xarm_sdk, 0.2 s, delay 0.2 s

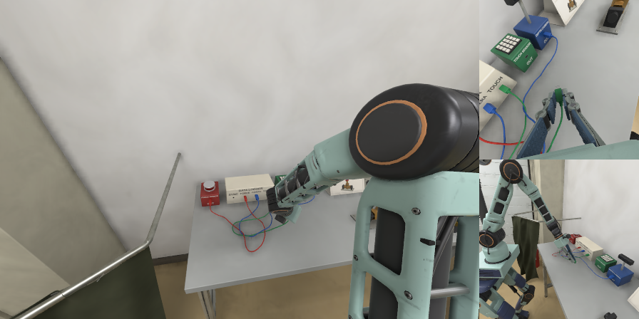R 521 47 84, 54 -28 -79, -45 -89 1, 16. Base. Camera 8 156 657, 83 20 -52, 23 -97 0
arm.set_servo_cartesian([521.0, 46.7, 83.6, 179.5, -37.3, -26.4])
arm.set_gripper_position(99)
base.move(0.0, 0.0, 0.0)

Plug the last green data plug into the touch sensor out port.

arm.set_servo_cartesian([597.5, 16.9, 80.8, 180.4, -38.9, 1.3])
arm.set_gripper_position(0)
